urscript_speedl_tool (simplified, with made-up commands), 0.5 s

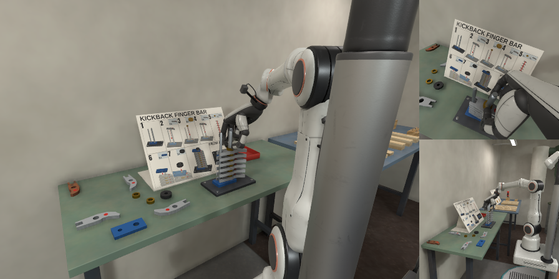R 86 302 836, -17 94 -29, -55 15 82, 9, tips 25 45 155, 25 86 156, 9 64 89, -14 62 79, -31 60 72. Base. Camera 451, 1 30 95, 100 -2 0

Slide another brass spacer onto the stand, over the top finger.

speedl(in_tool([-0.003, 0.000, -0.008, 0.00, 0.00, 0.00]), a=5)
rq_move(228)
set_thumb([-0.001, -0.028, 0.009])
set_index([-0.003, 0.024, 0.008])
set_middle([0.000, 0.000, 0.000])
set_ring([0.000, 0.000, 0.000])
set_little([-0.001, 0.000, 0.000])
set_base([0.000, 0.000, 0.000])
